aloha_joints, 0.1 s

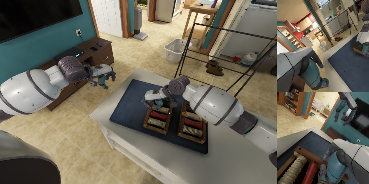R joints 75 28 -77 98 79 -56 -30, 590 107 833, -3 2 -100, -1 100 2, 4, tips 25 40 133, 27 74 135, 9 56 78. L joints 12 63 0 129 43 -58 28, 584 372 962, 18 -2 -98, -97 17 -18, 26, tips 21 -26 154, 22 -90 155, 9 -54 93. Torso joints 506. Camera 170 28 1472, 61 23 -76, 36 -93 0
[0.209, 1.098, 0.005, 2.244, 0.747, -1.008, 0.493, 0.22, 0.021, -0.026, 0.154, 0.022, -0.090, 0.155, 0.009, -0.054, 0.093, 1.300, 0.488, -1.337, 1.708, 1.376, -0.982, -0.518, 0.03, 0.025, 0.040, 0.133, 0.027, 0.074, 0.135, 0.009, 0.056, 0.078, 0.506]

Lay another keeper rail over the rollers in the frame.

[0.209, 1.098, 0.005, 2.244, 0.747, -1.008, 0.493, 0.22, 0.021, -0.026, 0.154, 0.022, -0.090, 0.155, 0.008, -0.054, 0.093, 1.295, 0.486, -1.339, 1.702, 1.373, -0.977, -0.524, 0.00, 0.025, 0.046, 0.131, 0.028, 0.069, 0.133, 0.009, 0.055, 0.079, 0.506]
